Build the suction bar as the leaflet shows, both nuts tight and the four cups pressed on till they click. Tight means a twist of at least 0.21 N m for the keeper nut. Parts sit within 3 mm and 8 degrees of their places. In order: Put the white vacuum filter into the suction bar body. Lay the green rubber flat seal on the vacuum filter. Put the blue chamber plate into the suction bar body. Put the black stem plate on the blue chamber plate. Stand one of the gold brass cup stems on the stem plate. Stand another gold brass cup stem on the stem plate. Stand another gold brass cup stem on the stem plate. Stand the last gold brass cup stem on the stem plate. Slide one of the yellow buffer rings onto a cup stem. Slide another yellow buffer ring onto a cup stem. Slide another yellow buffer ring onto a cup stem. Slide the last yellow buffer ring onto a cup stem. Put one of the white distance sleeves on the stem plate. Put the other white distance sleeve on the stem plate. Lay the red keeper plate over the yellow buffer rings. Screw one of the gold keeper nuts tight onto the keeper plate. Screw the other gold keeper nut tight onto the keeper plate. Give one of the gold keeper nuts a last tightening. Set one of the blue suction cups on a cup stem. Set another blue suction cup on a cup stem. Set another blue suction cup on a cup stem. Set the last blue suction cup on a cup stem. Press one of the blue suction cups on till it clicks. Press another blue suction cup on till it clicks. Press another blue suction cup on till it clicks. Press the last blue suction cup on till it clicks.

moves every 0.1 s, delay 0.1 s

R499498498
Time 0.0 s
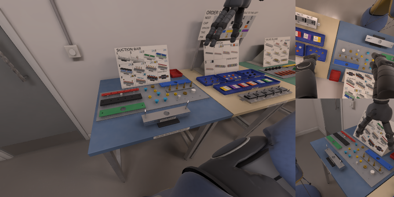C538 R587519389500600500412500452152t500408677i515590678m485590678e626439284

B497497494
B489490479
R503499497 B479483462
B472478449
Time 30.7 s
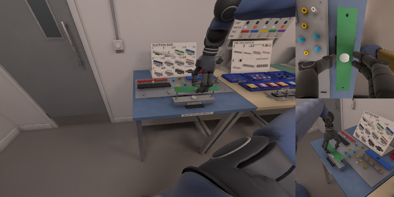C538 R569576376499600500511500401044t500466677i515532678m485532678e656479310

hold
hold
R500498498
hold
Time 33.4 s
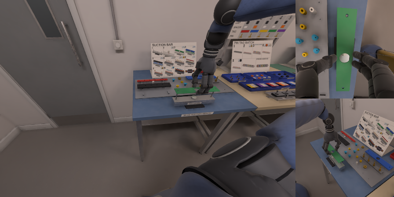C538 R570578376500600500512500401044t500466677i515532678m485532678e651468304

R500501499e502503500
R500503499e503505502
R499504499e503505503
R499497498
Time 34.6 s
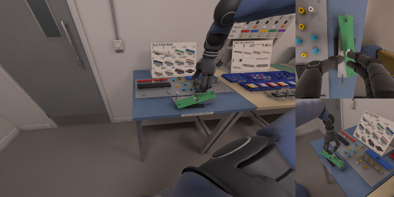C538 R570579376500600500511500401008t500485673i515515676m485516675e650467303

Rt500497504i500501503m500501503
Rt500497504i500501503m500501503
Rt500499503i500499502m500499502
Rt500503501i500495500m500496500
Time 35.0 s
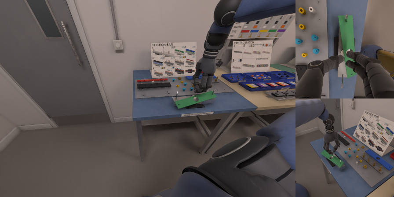C538 R570578376500600500511500401007t500485676i515514678m485515678e650467303

Rt500505500i500494500m500495500
Rt500505500i500495500m500495500 B497501500
Rt500504500m500495500 B487505500
Rt500503499i500497499m500498499 B474510500
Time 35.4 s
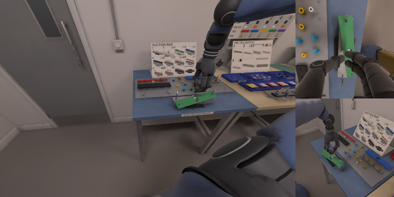C539 R570579376500600499511499401000t500489677i515509678m485510678e650467303

Rt500507497i500493498m500495498 B466514500
Rt500511495i500491496m500492497 B467513500
Rt500509496 B478509500
Rt500502499i500498499m500499500
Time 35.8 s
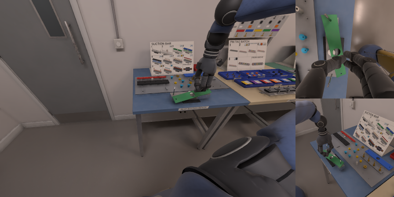C538 R570578376500600500511500401000t500493675i515505678m485506677e650467303

R498503505t500500501i500499500m500501500
Rt500501500i500499500m500501500
Rt500501500i500499500
Ri500499499
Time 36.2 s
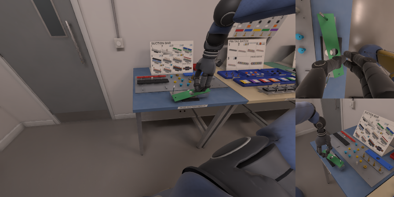C539 R570579376500600499511499401000t500493676i515506678m485507677e650467303

hold
hold
Rm500499500
hold
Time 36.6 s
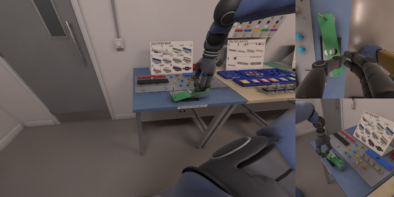C538 R570578376500600500511500401000t500493676i515506678m485507677e650467303

hold
hold
R500499499501500500500t500497500i500503500m500503500
R500500500502499500500t500482501i500517501m500517501
R500501501503498500500t500470501i500525501m500524501
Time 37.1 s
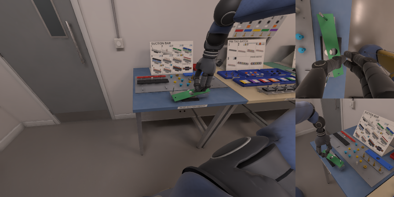C538 R570578376500600500511500401000t500492676i515507678m485507678e650467303

R499501502505497499500t500473500i500528500m500529500
R500502503507496499500t500480499i500522499m500521499
R500503503508496499500
R501504504508496499500i500506500m500505500
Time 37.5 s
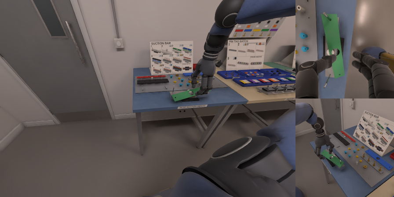C538 R570580378500600507516507401052t500462677i515535678m485536678e652469302

R500504505509495499500
R500504505510495500500
R500504504510495500500
R501503504509495499500
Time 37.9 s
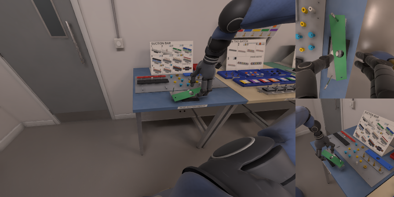C538 R571582381500598520523519404062t500457676i515541678m485541678e656473300

R500504504508496499500
R500503504507496499500
R500502502506497499500
R500500501504498500500
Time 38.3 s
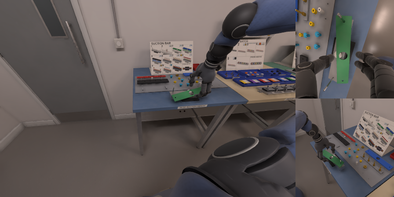C538 R571584383499595531529530409062t500457676i515541678m485541678e659477298

R499499500503499500500
R499499500
R499499499
hold
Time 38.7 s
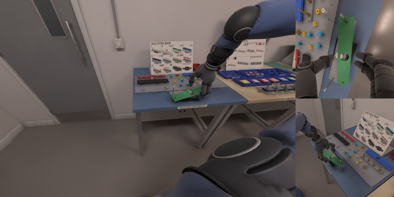C538 R571585384499594535531534411062t500457676i515541678m485541678e661479297

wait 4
R500499499
R502500500
R504500501501500500500
R505500501
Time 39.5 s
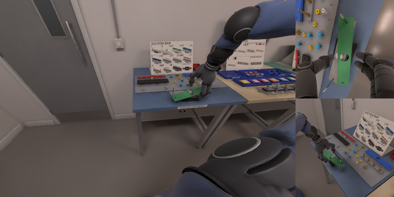C538 R572585384499594535531534411062t500457676i515541678m485541678e661479297

R505501500
R504501501501500500500
R504500501
R503501501501500500500
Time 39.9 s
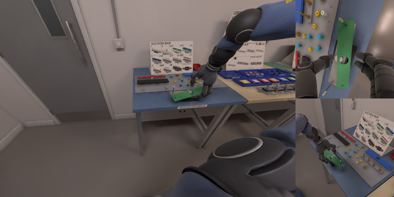C538 R574586385499593536531535412062t500457676i515541678m485541678e663481296

R501502501
R500503501
R500504501
R500504501
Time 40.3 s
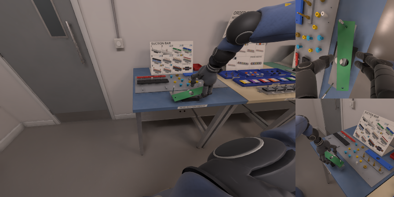C538 R575588386498593537531536412062t500457676i515541678m485541678e664483296

R499503501
R499503500
R499503500
R499504501
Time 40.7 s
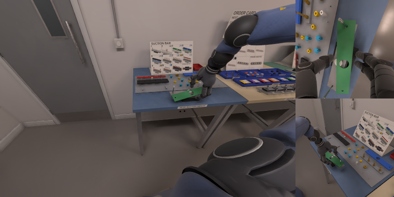C538 R575590387499593537531536412062t500457676i515541678m485541678e664484298

R499504501
R499502500
hold
hold
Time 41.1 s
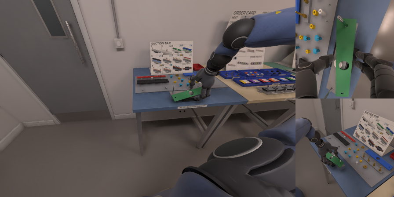C538 R575592388499593537531536412062t500457676i515541678m485541678e664485299

R500498499
Rt500501500i500498500m500498500
Rt500505500i500495500m500495500
R499499499
Rt500505500i500495500m500495500
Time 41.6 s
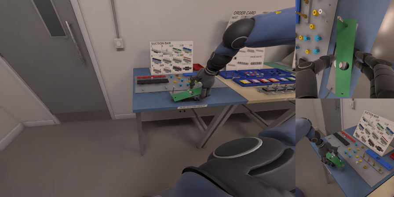C538 R575592388499593537531536412057t500459676i515539678m485539678e664485299

Rt500505500i500495500m500495500
Rt500505500i500495500m500495500
Rt500505500i500495500m500495500
Rt500501500i500499500m500499500
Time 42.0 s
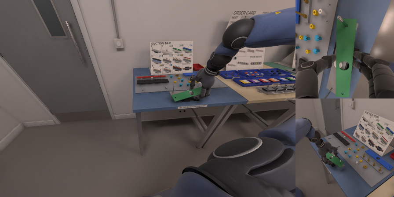C538 R575592388499593537531536412047t500464677i515534678m485534678e664485299

Rt500505499i500496499m500496499
Rt500510497i500493498m500493498
Rt500513497i500491498m500491498
R499497499499500501500t500512497
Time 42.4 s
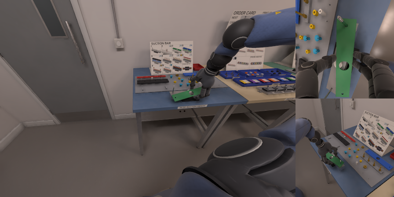C538 R575592388499593537531536412046t500465676i515533678m485533678e664485299

R499496499498500501500t500512497i500491498m500490498
R499495499497500501500
R499494499496500501500
R500493500495500501500
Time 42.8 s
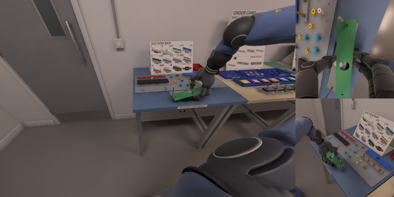C538 R575591388497594534530533411045t500465676i515533678m485533678e664485299

R500492500494501501500
R499492500493501501500
R499491501493501502500
R499490501492501502500
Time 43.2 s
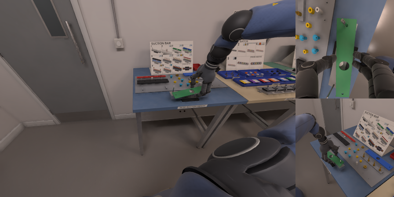C538 R575588388496597524529525408045t500465676i515533678m485533678e662483301

R500490500492500502500
R500491501492500501500
R500491501492501501500
R499491501492501502500
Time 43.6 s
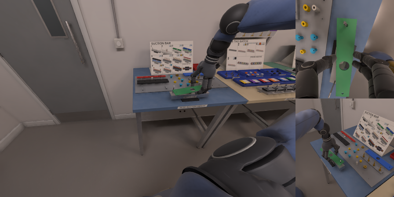C538 R575585389494599513528514405045t500465676i515533678m485533678e659481304

R499491501493500502500
R500492500494500502500
R499493500495501501500
R499495500496501501500
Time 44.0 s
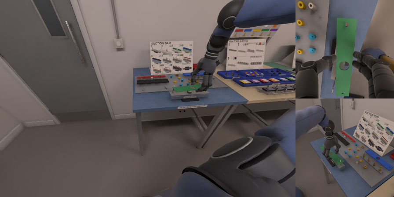C538 R575582389491600502527505404045t500465676i515533678m485533678e657478307

R499496500497500501500
R500497499498500500500
R500497499499500500500
R499498499
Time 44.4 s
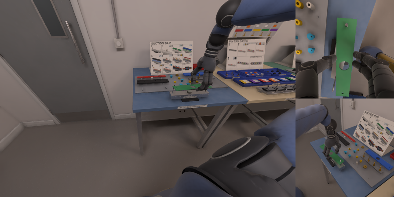C538 R575581390491600498527501404045t500465676i515533678m485533678e655477308

hold
hold
hold
R499497499500501501500
R499496500500502501500
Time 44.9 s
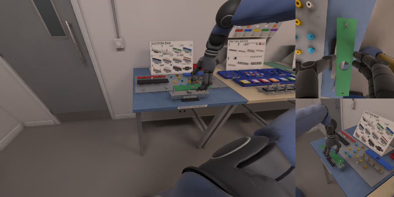C538 R575581390490600498527501404045t500465676i515533678m485533678e655477309

R499497501500503501500
R499498502500503501500
R499498502500504500500
R499498502500504500500
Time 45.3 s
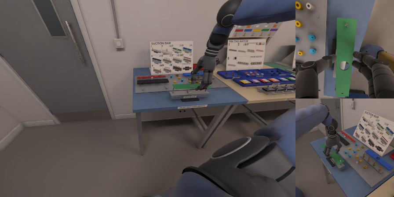C538 R575581391489599498522501403045t500465676i515533678m485533678e655478309

R498498502500504500500
R499498502500504500500
R499498502500504500500
R499498502500504500500
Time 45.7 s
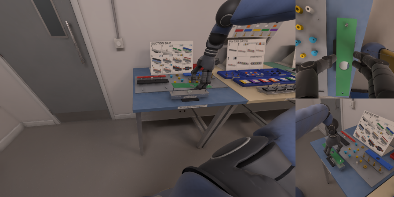C538 R574581392489599499516500401045t500465676i515533678m485533678e655478310

R499498501500503500500
R499498500501502500500
hold
R499498499500501500500
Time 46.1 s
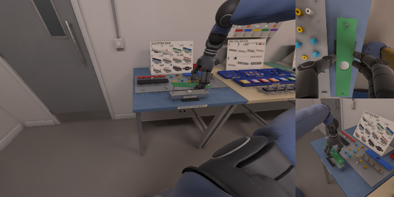C538 R574581393489599500512501401045t500465676i515533678m485533678e655478310

hold
hold
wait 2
R500499499501501499500
hold
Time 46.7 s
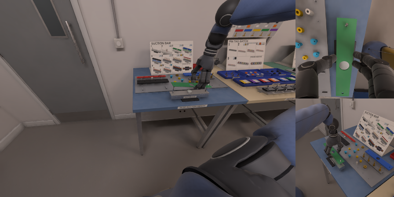C538 R574581393489599499511501401045t500465676i515533678m485533678e655478310

hold
hold
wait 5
R499499498500499500500
hold
